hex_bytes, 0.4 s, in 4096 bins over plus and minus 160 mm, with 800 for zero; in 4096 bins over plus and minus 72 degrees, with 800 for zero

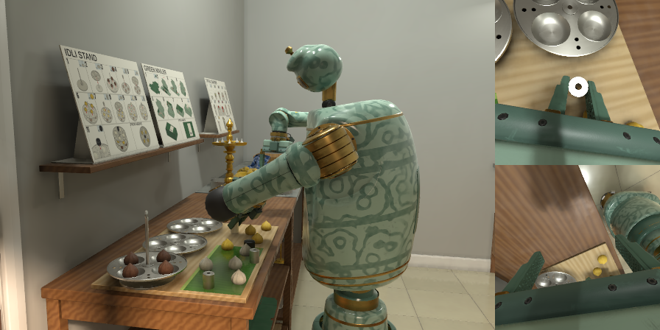R 113 254 1678, -9 98 -15, 89 1 -46, 110. L -41 398 1414, -51 76 40, 61 0 79, 25. Base. Camera 448, 0 14 99, 100 -1 0

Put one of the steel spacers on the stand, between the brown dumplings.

80080080080080080000097C5A85A37DE7FF824FFF800800800
